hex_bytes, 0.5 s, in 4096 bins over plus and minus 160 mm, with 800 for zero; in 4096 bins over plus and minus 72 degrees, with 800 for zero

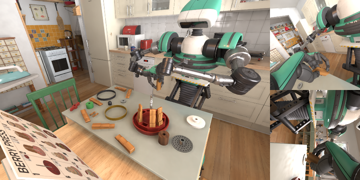R 143 362 761, 33 61 -72, 94 -23 24, 23, tips 15 29 124, 24 66 125, 6 67 125, -10 43 56, -22 42 51. L 139 294 716, 11 89 44, 29 39 -87, 5, tips 15 -34 125, 24 -54 126, 6 -54 126, -10 -40 65, -21 -39 58. Base. Camera 595, -1 45 89, 100 3 0

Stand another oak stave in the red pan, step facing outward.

800800800800800800B5E7EA6D785581A8B182B8078A2830800800800800800800800800800800800800FFF8137A47D37FC83D7E37FD83D7E68018017CB7FD7FF7E0800800800
